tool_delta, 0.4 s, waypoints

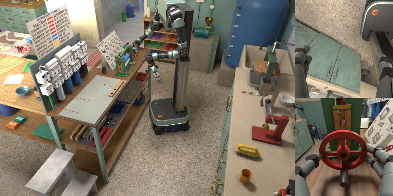R -193 1227 2332, -24 14 -96, -97 0 25, 82, tips 0 -52 145, 12 48 147, -12 47 147. L 93 1216 1832, 39 92 -10, -13 16 98, 126, tips 0 75 145, 12 -74 147, -12 -74 147. Base. Camera 1293, -1 62 78, 100 1 0

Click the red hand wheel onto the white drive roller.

R503501524500499502485t500535495i500472496m500473496 L500500500 B500500500
